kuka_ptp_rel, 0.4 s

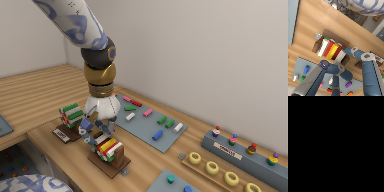R joints 0 4 3 135 -1 41 -76, 362 14 906, 0 -1 -100, 18 98 -1, 50, tips 0 29 102, 31 17 147, -31 17 147. Torso joints 481. Base. Camera 81 -240 1252, 79 39 -48, 47 -88 7

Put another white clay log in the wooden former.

PTP_REL {A1 -0.13, A2 1.11, A3 0.08, A4 0.31, A5 0.13, A6 -1.37, A7 0.42}
GRIP(35.9)
